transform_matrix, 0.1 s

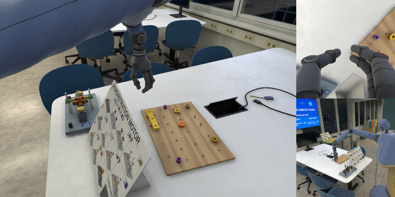R 880 -221 115, -1 -5 -100, -13 -99 5, 24, tips 0 -24 176, 15 23 178, -15 22 178. Base. Camera 123 -710 650, 71 43 -56, 51 -86 -1
matrix: 0.991 -0.135 -0.007 0.880 -0.135 -0.990 -0.048 -0.221 0.000 0.049 -0.999 0.115; gripper: 0.024; thumb: 0.000 -0.024 0.176; index: 0.015 0.023 0.178; middle: -0.015 0.022 0.178
base: 0.000 0.000 0.000

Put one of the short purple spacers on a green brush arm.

matrix: 0.985 -0.171 0.000 0.893 -0.171 -0.984 -0.056 -0.270 0.009 0.055 -0.998 0.098; gripper: 0.025; thumb: 0.000 -0.025 0.176; middle: -0.015 0.023 0.178
